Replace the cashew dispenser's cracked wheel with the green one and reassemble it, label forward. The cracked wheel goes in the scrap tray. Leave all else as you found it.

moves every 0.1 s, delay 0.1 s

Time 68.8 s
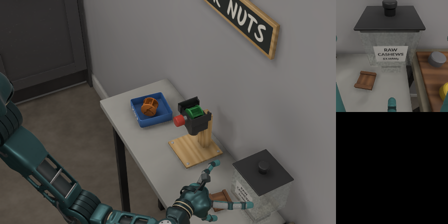C543 R544786466584534543524547415148t500402644i585549643m415549643e440783452

R502502501
R507507505
R512511508
R516513510500499501500
R518512511
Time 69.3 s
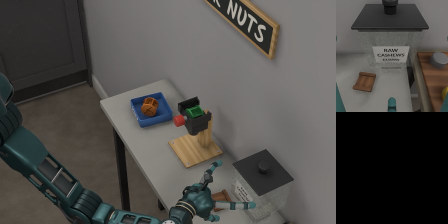C543 R546788467584534543524547415148t500402644i585549643m415549643e442782452

R519509511
R516507509499500500500
R513504508
R508502505
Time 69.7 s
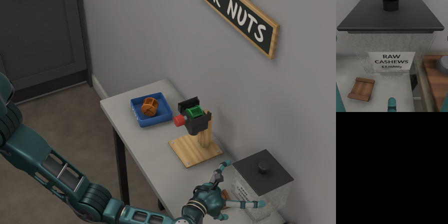C543 R554793472583535544525547415148t500402644i585549643m415549643e448776453

R504501502
hold
hold
hold
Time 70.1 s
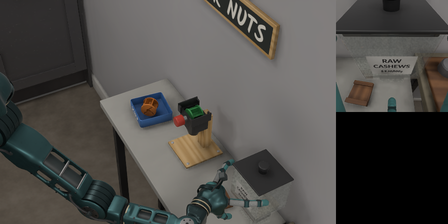C543 R556794473583535544525547415148t500402644i585549643m415549643e451774453

Rt500507505i496498504m504498504
Rt500513508i491495507m509495507
Rt500513507i490494507m510494507
Rt500510504i488493506m511494506
Rt500503501i490494504m510494504
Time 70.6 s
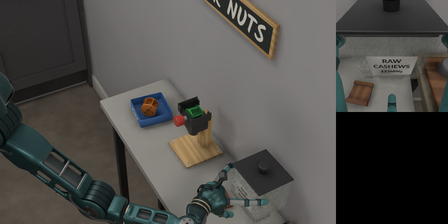C543 R556794473583535544525547415148t500413651i578545649m422545649e451774453

Rt500492496i502501499m508495502
Rm509495501
Rm510494500
Rm510494500
